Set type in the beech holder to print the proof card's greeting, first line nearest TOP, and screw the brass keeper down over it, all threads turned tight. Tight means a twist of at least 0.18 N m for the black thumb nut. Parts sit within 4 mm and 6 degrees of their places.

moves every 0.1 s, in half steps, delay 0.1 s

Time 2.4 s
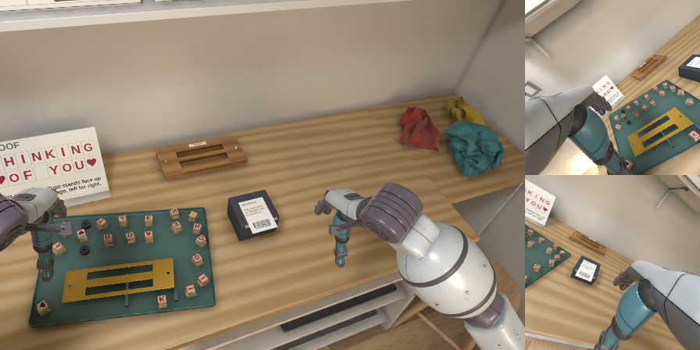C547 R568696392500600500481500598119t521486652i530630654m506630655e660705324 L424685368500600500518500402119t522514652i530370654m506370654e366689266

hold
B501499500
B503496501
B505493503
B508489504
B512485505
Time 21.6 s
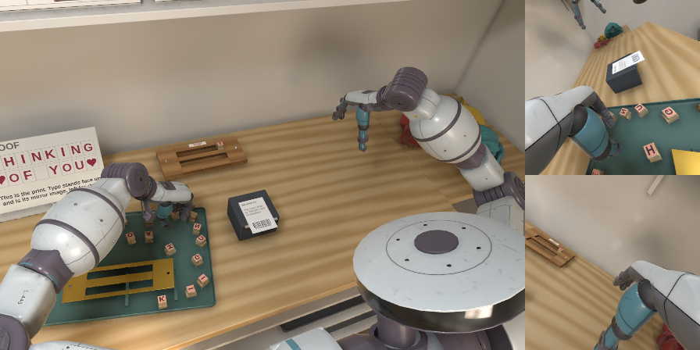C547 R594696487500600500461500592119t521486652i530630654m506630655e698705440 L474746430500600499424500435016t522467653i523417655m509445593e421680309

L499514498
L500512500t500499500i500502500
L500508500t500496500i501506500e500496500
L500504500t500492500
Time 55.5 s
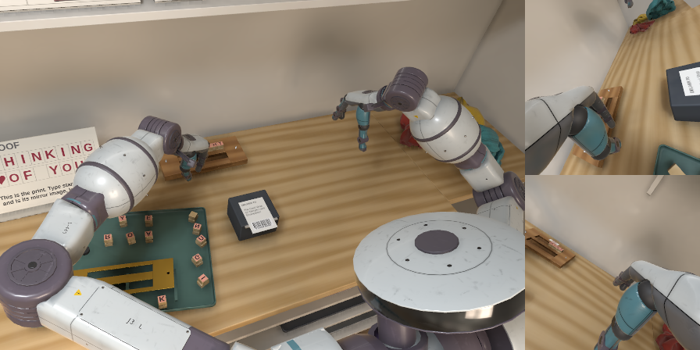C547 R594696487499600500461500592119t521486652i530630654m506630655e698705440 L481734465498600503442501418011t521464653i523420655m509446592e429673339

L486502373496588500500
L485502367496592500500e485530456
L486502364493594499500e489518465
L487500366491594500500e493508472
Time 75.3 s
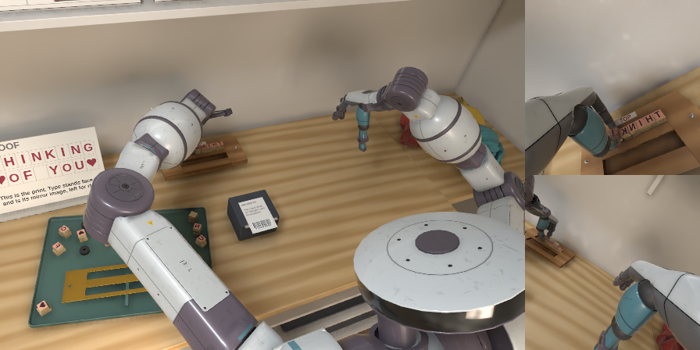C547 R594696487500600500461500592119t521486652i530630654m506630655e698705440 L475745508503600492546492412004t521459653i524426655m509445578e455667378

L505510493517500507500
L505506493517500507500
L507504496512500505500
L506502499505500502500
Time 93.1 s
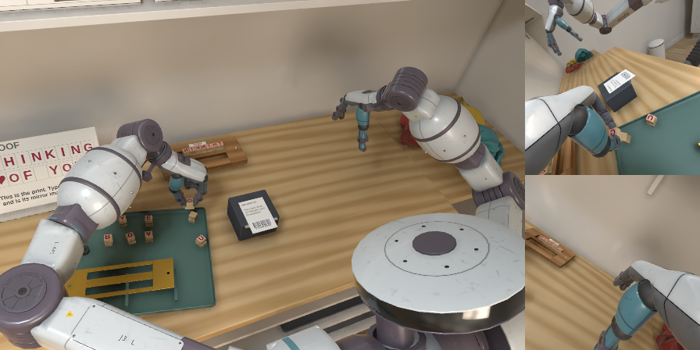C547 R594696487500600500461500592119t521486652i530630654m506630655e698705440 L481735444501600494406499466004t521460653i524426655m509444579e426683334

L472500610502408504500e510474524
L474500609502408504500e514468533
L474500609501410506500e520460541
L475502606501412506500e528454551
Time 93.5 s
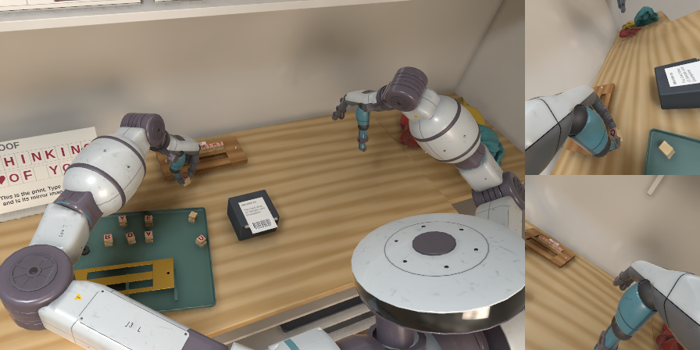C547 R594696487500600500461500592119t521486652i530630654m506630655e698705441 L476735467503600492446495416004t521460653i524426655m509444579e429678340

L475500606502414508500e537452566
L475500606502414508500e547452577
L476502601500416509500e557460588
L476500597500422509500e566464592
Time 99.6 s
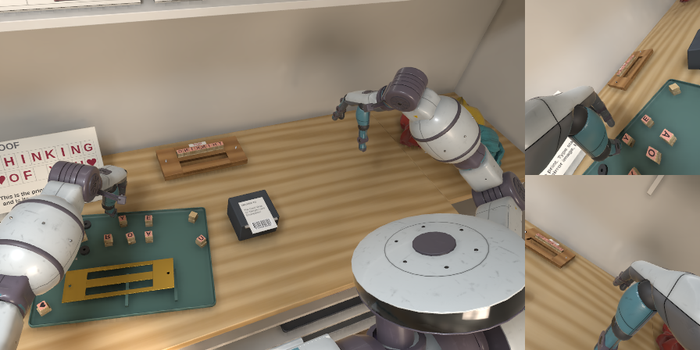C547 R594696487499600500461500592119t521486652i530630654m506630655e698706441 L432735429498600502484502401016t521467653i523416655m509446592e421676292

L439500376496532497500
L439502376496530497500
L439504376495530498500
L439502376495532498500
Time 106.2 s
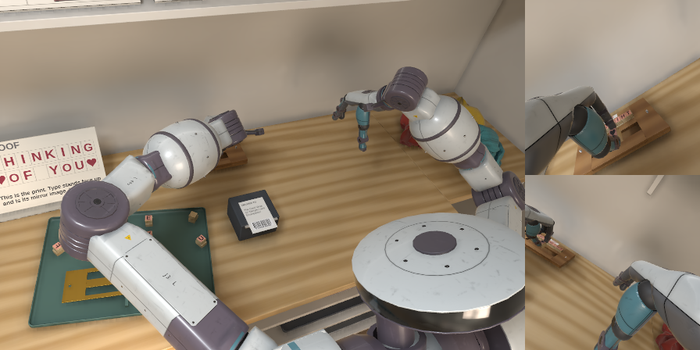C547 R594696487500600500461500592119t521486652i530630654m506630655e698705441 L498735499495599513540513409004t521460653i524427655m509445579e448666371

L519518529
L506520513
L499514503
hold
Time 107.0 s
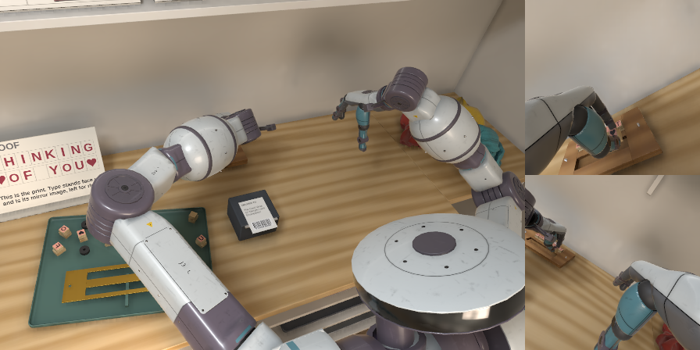C547 R594696487500600500461500592119t521486652i530630654m506630655e698706441 L503739506494599514545516412004t521460653i524427655m509445579e455669379

L500508500500498500500
L499518498
L502524499
L500522500
L500518500
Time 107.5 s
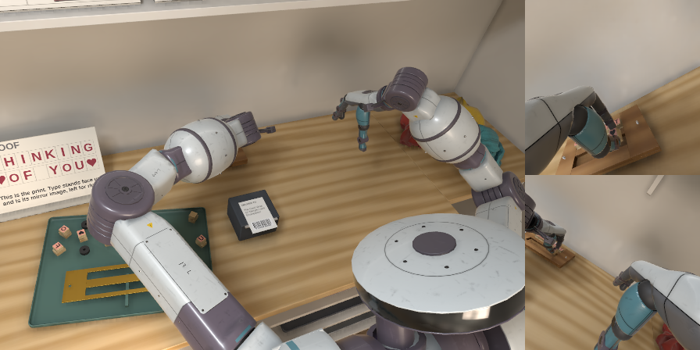C547 R594696487500600500461500592119t521486652i530630654m506630655e698706441 L503742506493599514546516413004t521460653i524427655m509445579e455670379

L500514500
L502508499e499500498
L503502496e499496498
L502500495e499494498
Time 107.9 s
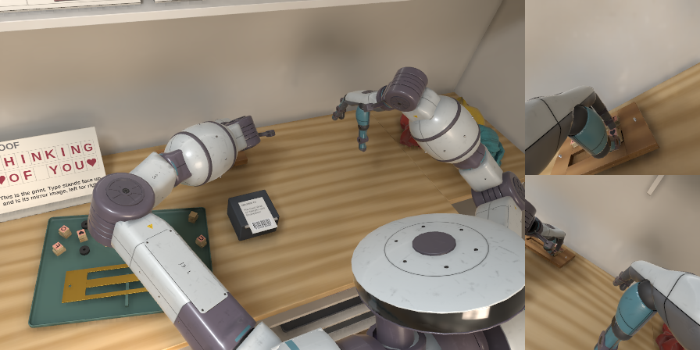C547 R594696487500600500461500592119t521486652i530630654m506630655e698706441 L503745506494599514546516413004t521461653i524427655m509445579e455672380

L502502495
L501504497
L500508500
L498510505491500495500
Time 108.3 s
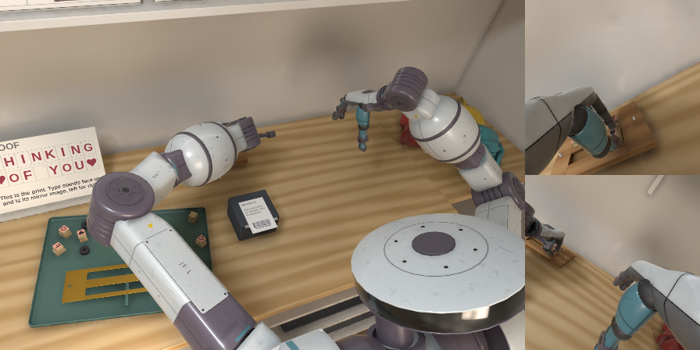C547 R594696487500600500461500592119t521486652i530630654m506630655e698706441 L504745505493599515546516413004t522460653i524427655m509445579e455671380

L498510510483500493500
L501506511483500493500
L504502507488500495500
hold
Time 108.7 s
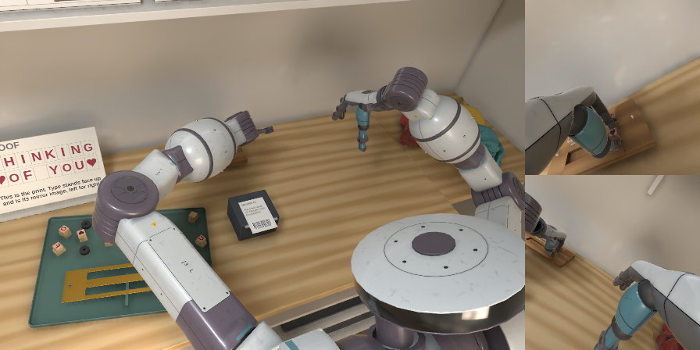C547 R594696487500600500461500592119t521486652i530630654m506630655e698706441 L504747506497600506546507412004t521460653i524427655m509445579e457672382

hold
hold
hold
hold
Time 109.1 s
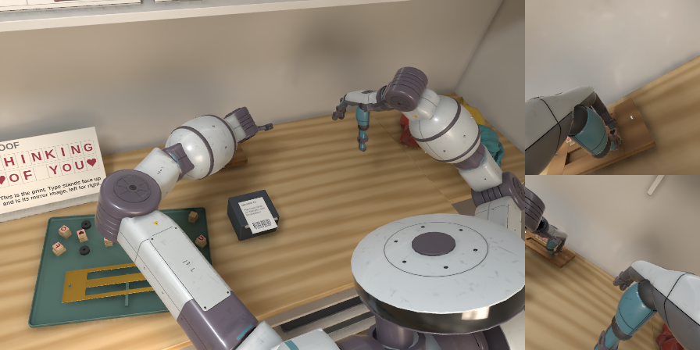C547 R594696487500600500461500592119t521486652i530630654m506630655e698706441 L504747507498600504546504411004t521460653i524427655m509445579e458672383

Lt501492498i501508498
L502500499t501500500i500501500
Lt500501500i500499500
Lt500501500
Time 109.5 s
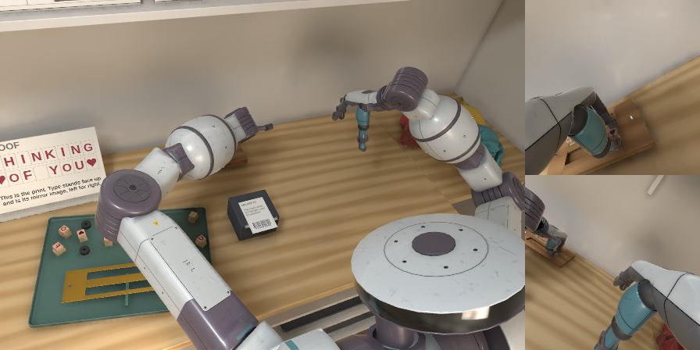C547 R594696487500600500461500592119t521486652i530630654m506630655e698706441 L504747507498600504546504411005t521460653i524425655m509445579e458672383

Lt500501500
L499498498t500501500i500499500
L499490498t500504500i499497500
L499478498i499496499
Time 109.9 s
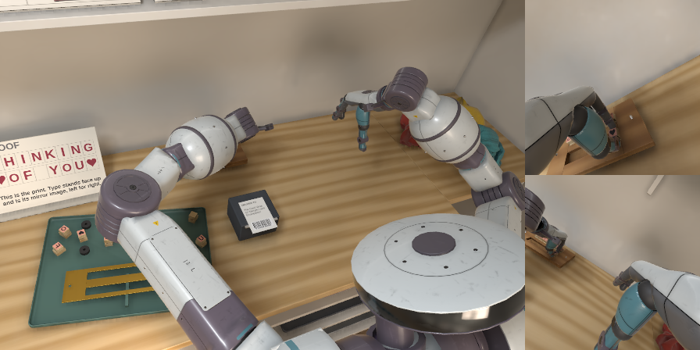C547 R594696487500600500461500592119t521486652i530630654m506630655e698706441 L504747506498600504546504411007t521462653i524424655m509445579e458672383

L496456493t500502500m500500502e499470494
L489442483i500497500m500500505
L474448461500498500500m500501505
L458470438497496499500t500502500i499497500m500501509
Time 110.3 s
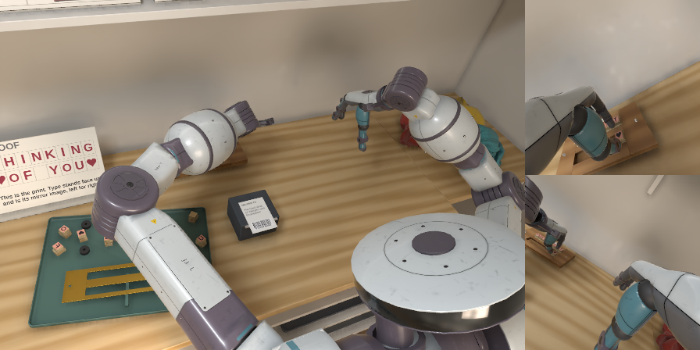C547 R594696487500600500461500592119t521486652i530630654m506630655e698706441 L503739505498600504546504411012t521465653i523420655m509445581e456667380

L440486416497496499500m500499506e438488424
L431494400497496499500m499499505e429490406
L425500390497496499500i500499500m499500503e430494399
L424504388496496497500m500500503e434500394
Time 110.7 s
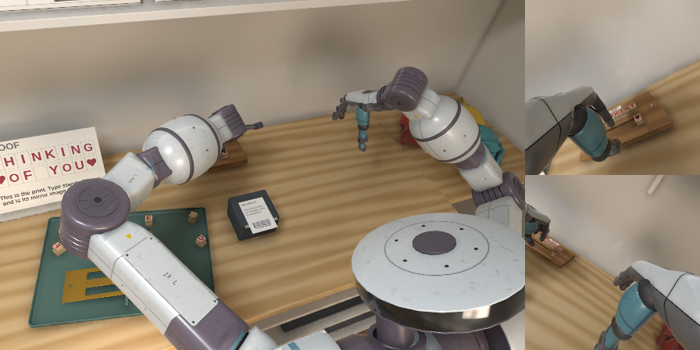C547 R594696487499600500461500592119t521486652i530630654m506630655e698706441 L492734489498600504549504413016t521467653i523417655m509445589e445665365

L423500389496496497500e437502386
L424502388497494499500m500500502e442508383
L424500388497494499500e451508384
L424504388e455516377
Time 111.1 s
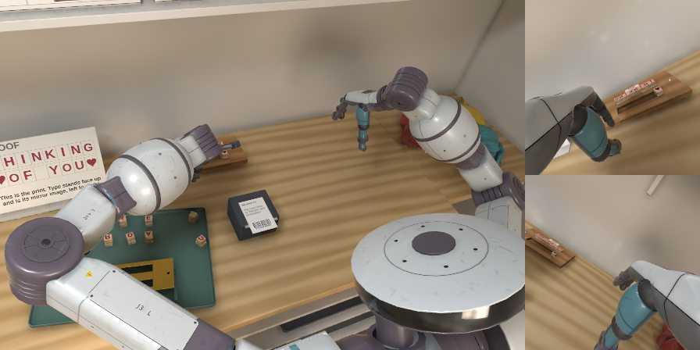C547 R594695487499600500461500592119t521486652i530630654m506630655e698705441 L477734466499600503551503414016t521467653i523416655m509445592e431665342

L423502389495496498500e461522376
Re500498500 L423500389497494499500e468522373
L424502388497494499500e475528369
L425506390e484532368
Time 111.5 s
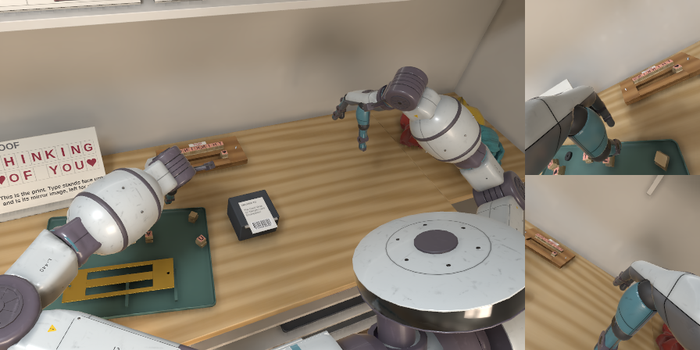C547 R594695487499600500461500592119t521486652i530630654m506630655e698705440 L462734443499600502554502416016t521467653i523416655m508446593e423669316

L432500402497496499500
L441508413496496500500
L458518438
L472534461497498499500
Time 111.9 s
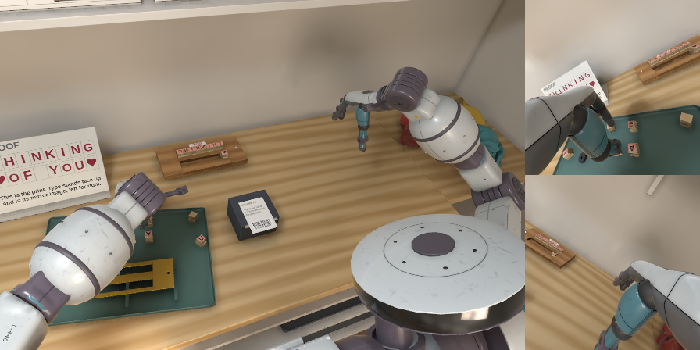C547 R594696487499600500461500592119t521486652i530630654m506630655e698706441 L448736422500600501557501418016t521467653i523416655m508446593e421676291

L487536482
L496526496
L500512500
hold
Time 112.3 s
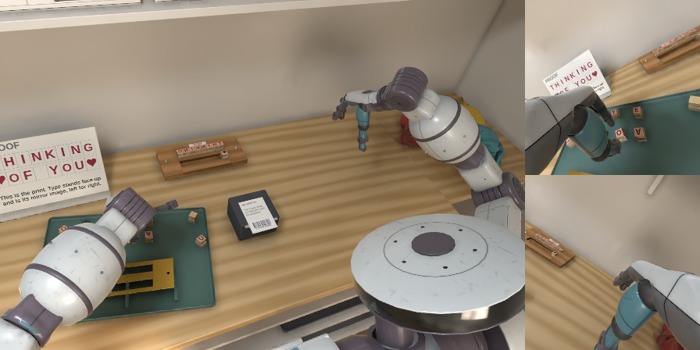C547 R594696487500600500461500592119t521486652i530630654m506630655e698706441 L444742417500600500557500418016t521467653i523416655m508446593e421680284

hold
hold
hold
Re502492495 L497506508e500488509
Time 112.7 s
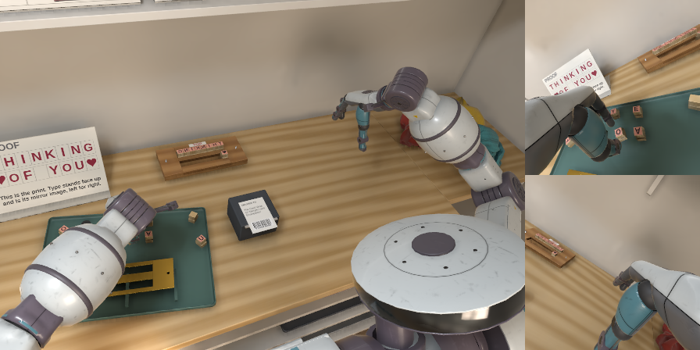C547 R594696487500600500461500592119t521486652i530630654m506630655e698706441 L444742416500600500557500418016t521467653i523416655m508446593e421680284

L495512513
L497518513
L498524505
L498518505
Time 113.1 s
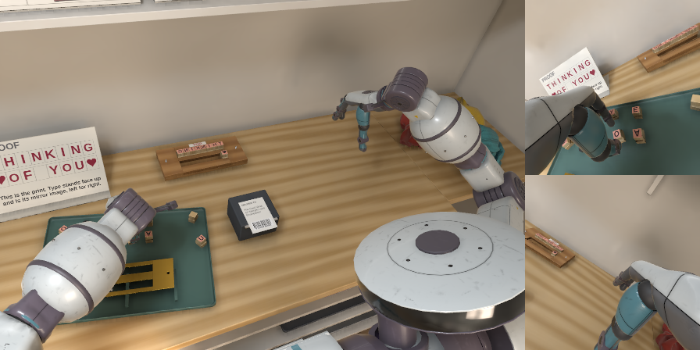C547 R594696487500600500461500592119t521486652i530630654m506630655e698705440 L444745418500600500558500418016t521467653i523416655m508446593e421678287

L498514501
L500512500
L500512500t501499500i500501500
L500508500t500496500i500505500
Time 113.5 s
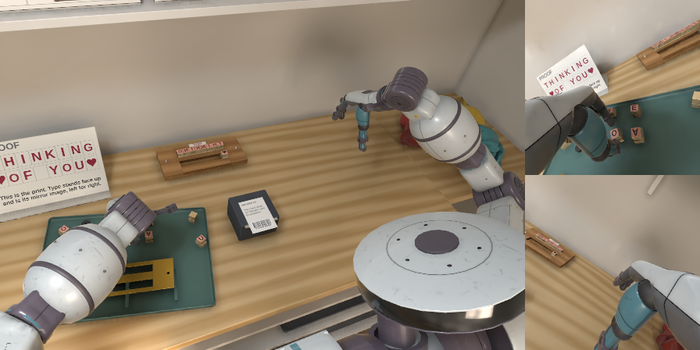C547 R594696487500600500461500592119t521486652i530630654m506630655e698705440 L443748419500600500557500418016t521467653i523416655m508446593e421679287

L500506500t501492500i501508500
Lt500496500i500505500
Lt500496499i500504499m500500499
Lt500501500i500501500m500499500
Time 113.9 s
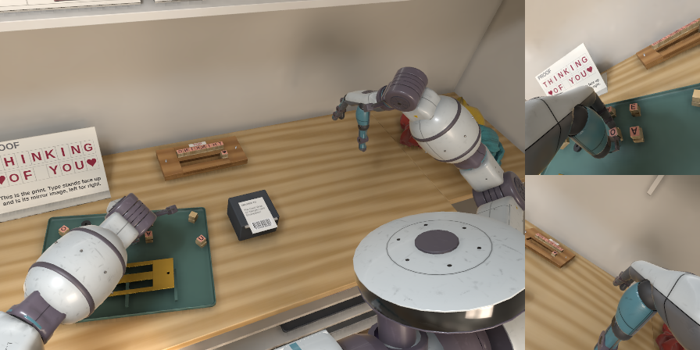C547 R594696487500600500461500592119t521486652i530630654m506630655e698705440 L443749419500600500557500418007t522461653i523423655m508446593e421680287

Lt500498500i501504500
Lt500497499i500504499m500500499
Lt501491498i502510497m500501496
Lt501486496i502514495
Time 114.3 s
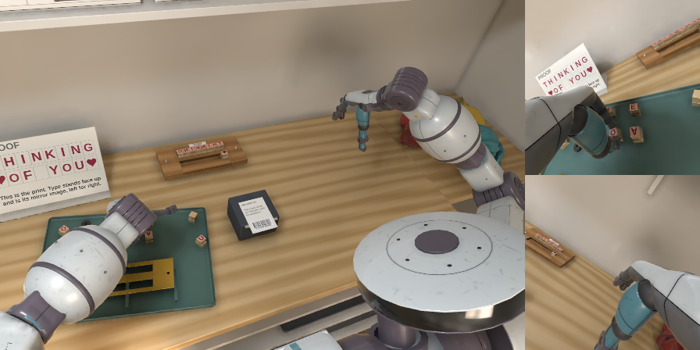C547 R594696487500600500461500592119t521486652i530630654m506630655e698705440 L443749419500600500557500418006t522461653i524425655m508445592e421680287

Lm500500496
L500498500t501485496i502514496m500500496
L500490500m500500496
L500478500m500500496
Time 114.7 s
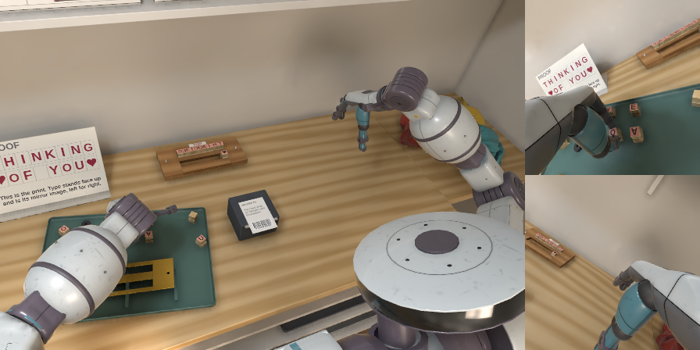C547 R594696487500600500461500592119t521486652i530630654m506630655e698705440 L443749419500600500557500418004t521460652i524426654m509446587e421680287

L504454504t502486496m500500496
Re498500501 L511434513500502500500e502476513
L524440535m500500496
L538458559501502502500
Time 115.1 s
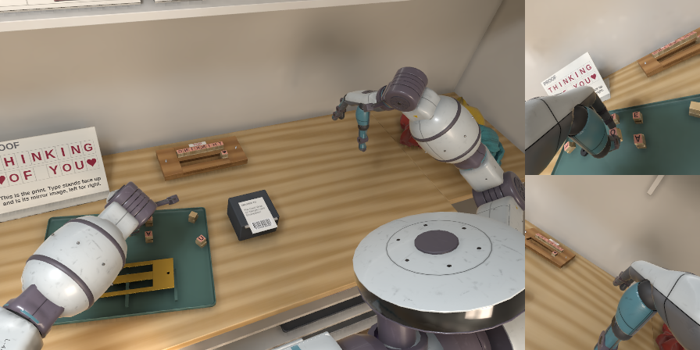C547 R594696487500600500461500592119t521486652i530630654m506630655e698705440 L445739421500600500557500418003t521459653i524426655m509446582e421677288

L556482586504504503500
L569494604506506504500m500499498e509472618
L576500612506506504500e517472630
L577500616506504504500e525470631
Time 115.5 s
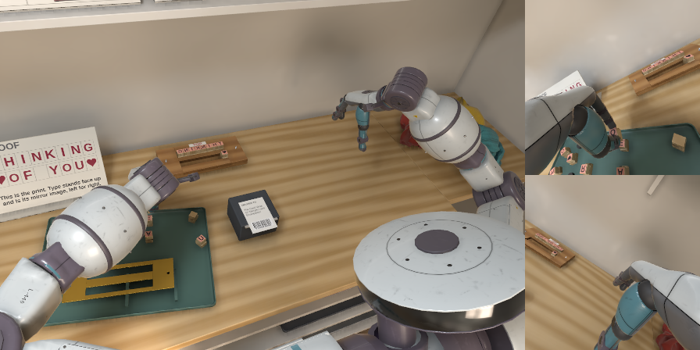C547 R594696487500600500461500592119t521486652i530630654m506630655e698705440 L457735439498600503554503416004t521459653i524426655m509445579e422672306

L578502617508504503500e531482630
L579498619508506503500e538486626
L578500617508506503500e546488625
Re501502502 L577504616508504503500e549496621
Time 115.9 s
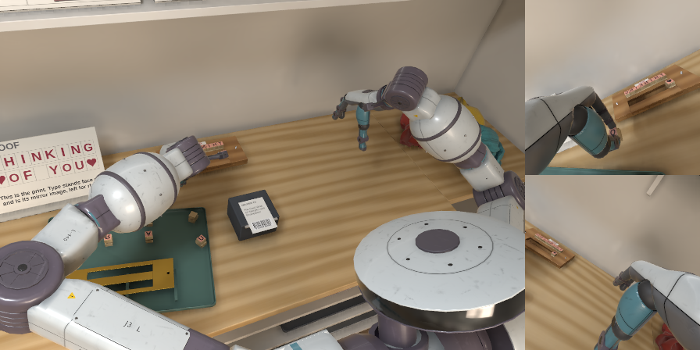C547 R594696487500600500461500592119t521486652i530630654m506630655e698705440 L473735463497600507551507414004t521459653i524426655m509444578e428667334

L576498618509504505500e555500616
L577500616509506505500e561502610
L575500610508506503500e566500606
L566504601506504504500e562508590
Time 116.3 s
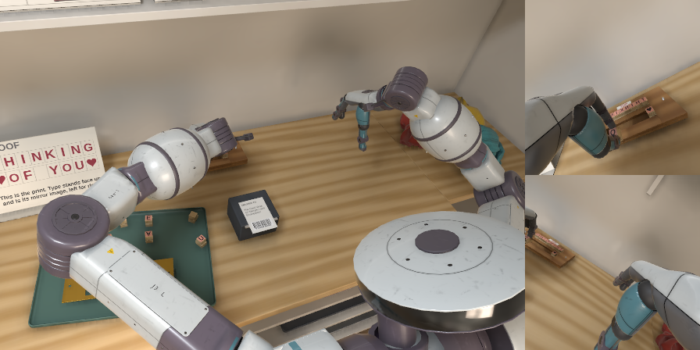C547 R594696487500600500461500592119t521486652i530630654m506630655e698704440 L489735488495599511548512413004t521459653i524426655m509444578e440666359

L552504582506504504500e552506568
L536512556505502502500
L517514530
L505518511
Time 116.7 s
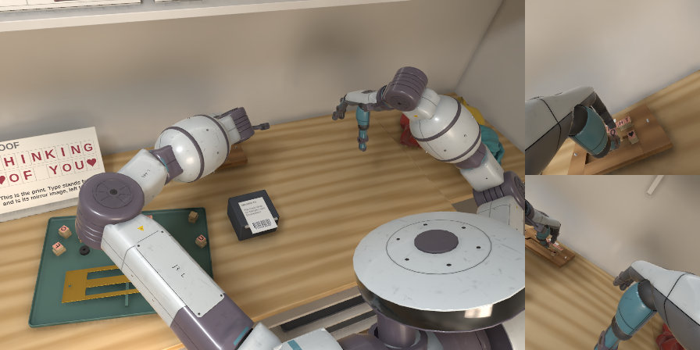C547 R594696487500600500461500592119t521486652i530630654m506630655e698705440 L499737503494599513546515413004t521459653i524426655m509444578e451667375

L497512504503500501500
hold
hold
hold
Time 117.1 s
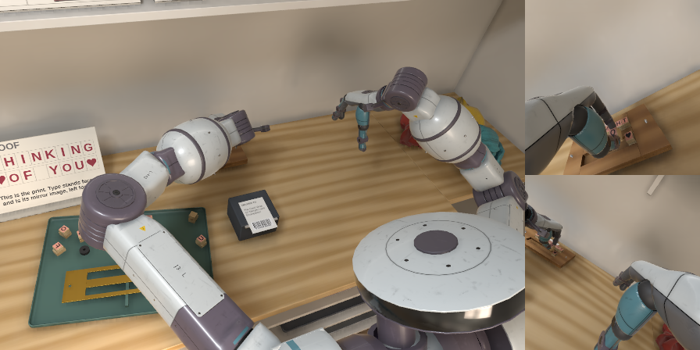C547 R594696487500600500461500592119t521486652i530630654m506630655e698705440 L499739504493599515546516413004t521459653i524426655m509444578e452669376

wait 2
L499510498
L501520497502502499500
L502524499
L500522500
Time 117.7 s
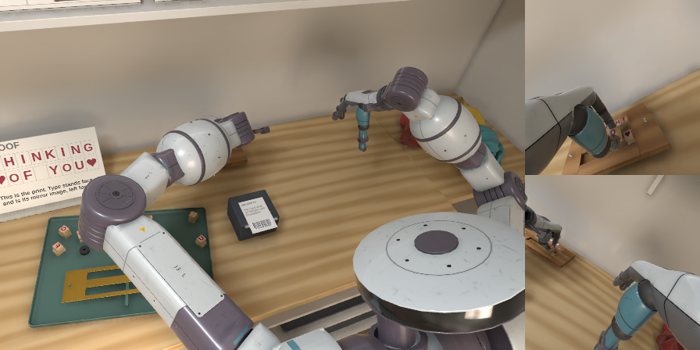C547 R594696487500600500461500592119t521486652i530630654m506630655e698705440 L499741504494599515546516413004t521459653i524426655m509444578e452670376

L501516502
L500512500
L501506497
L500504496
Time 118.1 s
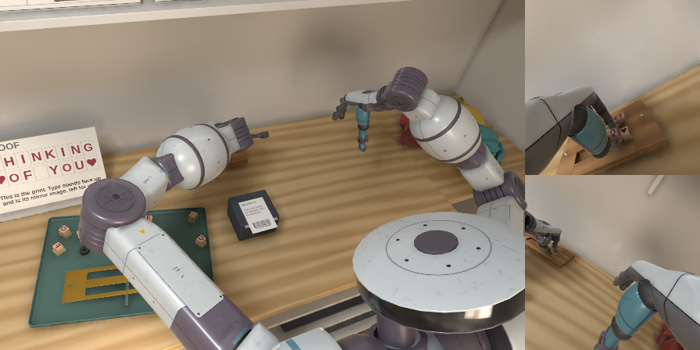C547 R594696487500600500461500592119t521486652i530630654m506630655e698705440 L499744504494599516545517412004t521459653i524426655m509444578e451673376

L502502495e503490501
L502502495e504490503
L503504496e500498500
L502510499498500501500e502506504
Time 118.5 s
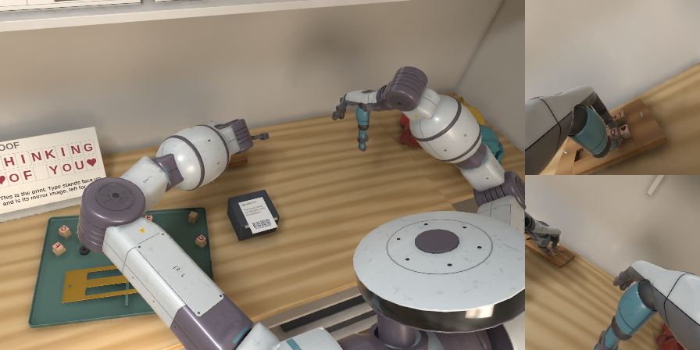C547 R594695487500600500461500592119t521486652i530630654m506630655e698704440 L499745503494599516546517413004t522459653i524425655m509444578e451671376

L500508504489500496500
L499508507483500493500
L500506509483500493500
L504504507488500495500
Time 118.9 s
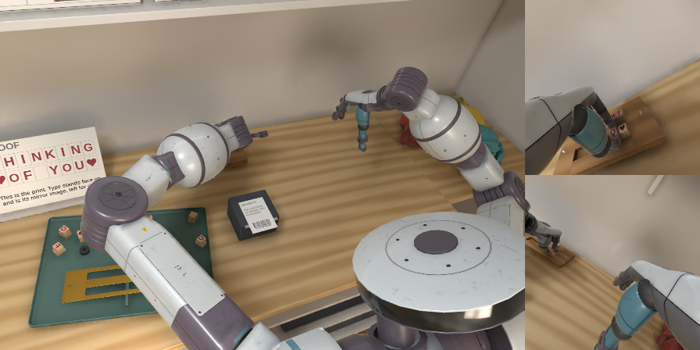C547 R594696487500600500461500592119t521486652i530630654m506630655e698705440 L499746504496599510546511412004t522459652i524425655m509444578e453672377

L504500504
L503500501497500499500
hold
hold
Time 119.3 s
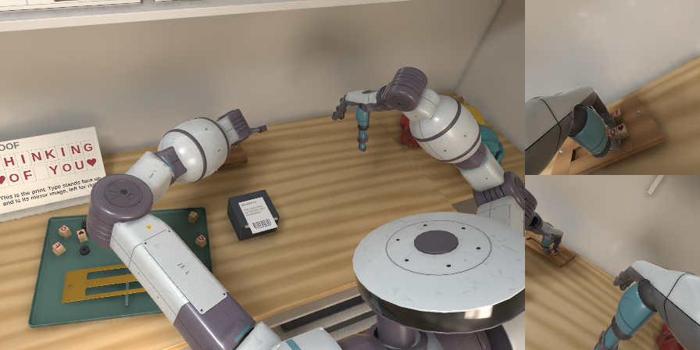C547 R594696487500600500461500592119t521486652i530630654m506630655e698705440 L499747504498600504546504411004t522459652i524425655m509444578e454672379

hold
Lt501494498i501508497
L502500499t501500500i500501500
Lt500501500i500499500
L501500497
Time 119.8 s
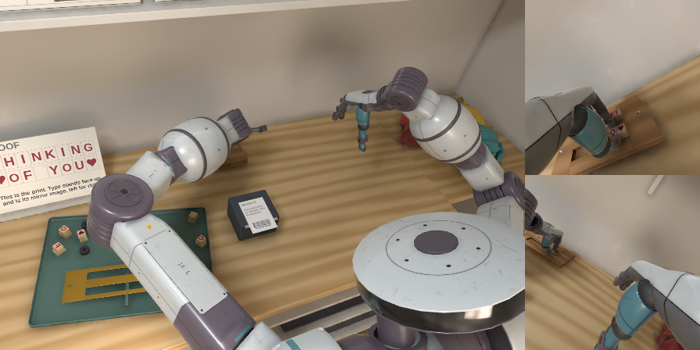C547 R594696487500600500461500592119t521486652i530630654m506630655e698705440 L499747504498600504546504411005t521459652i524424655m509444578e455672379

Lt500501500i500500499
L500496500t500501500i500500499
L500488500t500503500i499498500
L499476498
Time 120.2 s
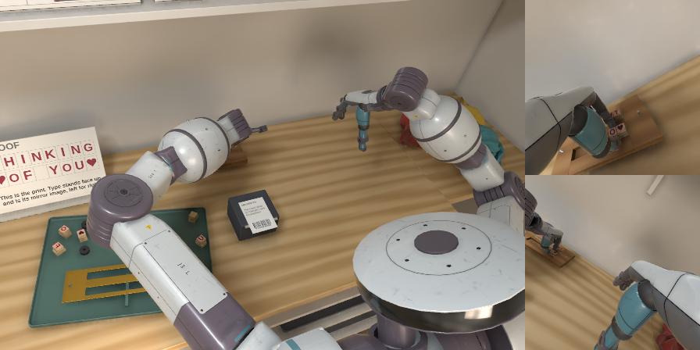C547 R594696487500600500461500592119t521486652i530630654m506630655e698705440 L500747504499600504546504411007t521461653i523422655m509444578e454672379

L494456492500502500500i499497500m500500502e495472489
L483442484500506500500i500498500m500501506
L463448465500512500500t500501501i500499500m500501505
L439470445498516501500t500503501i500498500m500501509
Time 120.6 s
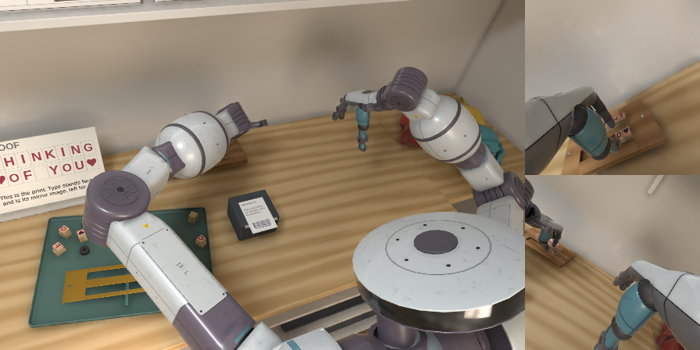C547 R594696487500600500461500592119t521486652i530630654m506630655e698705440 L498739503498600504544504411010t521463653i523419655m509445581e453668376

L418488425498522501500t500504500m500500506e426496405
L406498413497526499500t500503500m500499505e422504387
L399502405497528499500m500500503e422512378
Re498498501 L399502405497530499500m500500503e433516375
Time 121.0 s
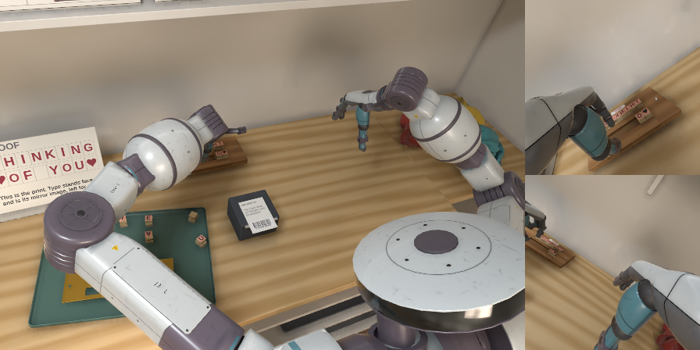C547 R594696487499600500461500592119t521486652i530630654m506630655e698705440 L483735488498600504531504405015t521466653i523417655m509446589e439667358

L399500405497530499500e443518376
L398500406496530497500i500499500m500500502e450520377
Re498502501 L397500404496530497500e460520379
L397502404497530499500e466524385
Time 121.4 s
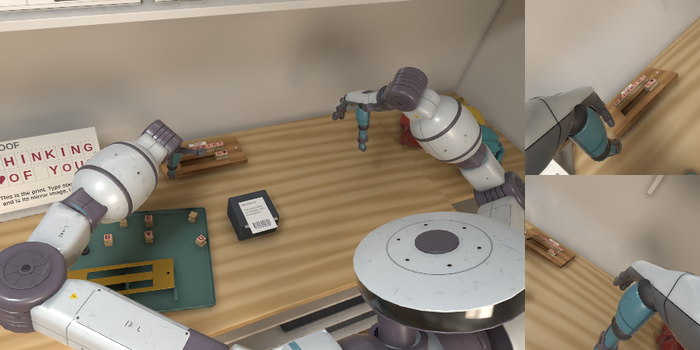C547 R594696487499600500461500592119t521486652i530630654m506630655e699704440 L463735469498600503510503401015t521467653i523417655m509446592e427670332

L398504403497528499500e473526391
L398500406497528499500e482524395
L397500404497528499500e487522406
L397502404496530497500
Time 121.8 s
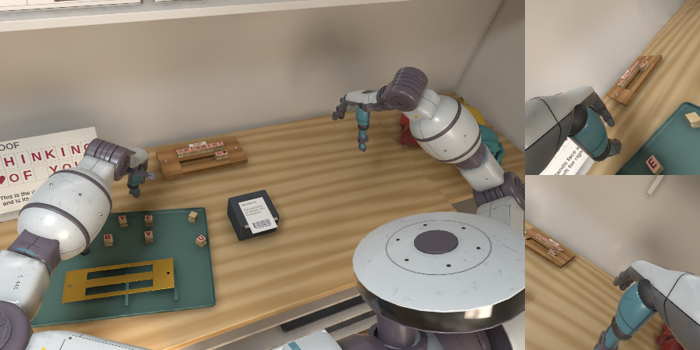C547 R594696487499600500461500592119t521486652i530630654m506630655e698705440 L442735449499600502489502401016t521467653i523416655m509446593e422675309

L397502404496530497500
L398502406497530499500
L398502406497528499500e500512442
L398502406497528499500
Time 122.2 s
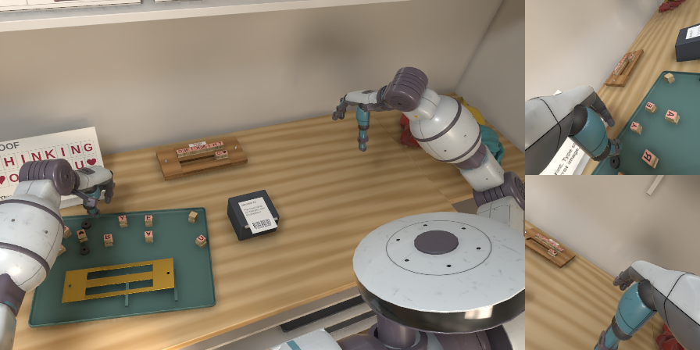C547 R594696487499600500461500592119t521486652i530630654m506630655e698705440 L421735429499600502469501405016t521467653i523416655m509446593e421681292

L406502413496526500500
L417508423496524500500
L439522445497518499500
L460534464497512499500
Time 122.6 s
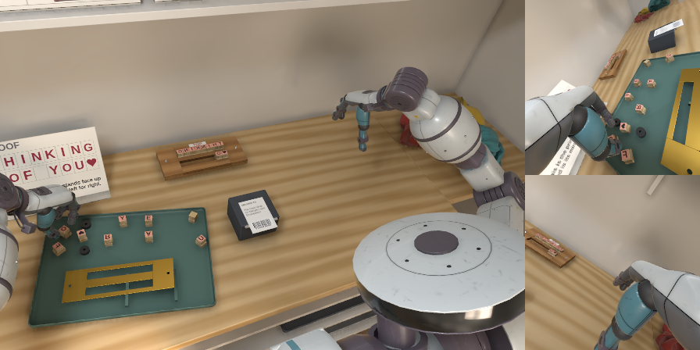C547 R594696487500600500461500592119t521486652i530630654m506630655e698705440 L402736411500600501452501413016t521467653i523416655m509446593e421683283

L480536483
L493526495
L499514498
hold
